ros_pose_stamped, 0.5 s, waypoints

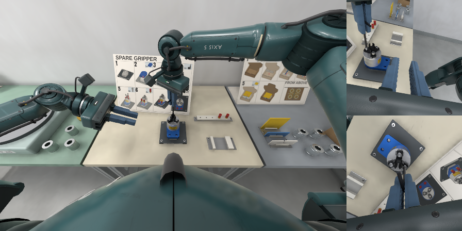R 463 3 1032, 1 -1 -100, 63 78 0, 4. L 350 131 1062, -2 -92 -39, -100 2 0, 20. Base. Head 0 48. Camera 108 0 1346, 67 0 -74, 0 -100 0
right_pose: {position: {x: 0.4627, y: 0.0031, z: 1.0318}, orientation: {x: 0.333, y: 0.943, z: -0.002, w: 0.006}}
right_gripper: {position: 0.0044}
left_pose: {position: {x: 0.3503, y: 0.1310, z: 1.0624}, orientation: {x: 0.585, y: -0.595, z: 0.385, w: 0.394}}
left_gripper: {position: 0.0196}
base: {forward: 0.0000, left: 0.0000, turn_left: 0.000}
head: {pan: 0.002, tilt: 0.838}

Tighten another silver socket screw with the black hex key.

right_pose: {position: {x: 0.4625, y: -0.0005, z: 1.0320}, orientation: {x: -0.250, y: 0.968, z: 0.002, w: 0.006}}
right_gripper: {position: 0.0000}
left_pose: {position: {x: 0.3506, y: 0.1299, z: 1.0622}, orientation: {x: 0.585, y: -0.595, z: 0.385, w: 0.394}}
base: {forward: 0.0004, left: 0.0001, turn_left: 0.000}
head: {pan: 0.017, tilt: 0.834}
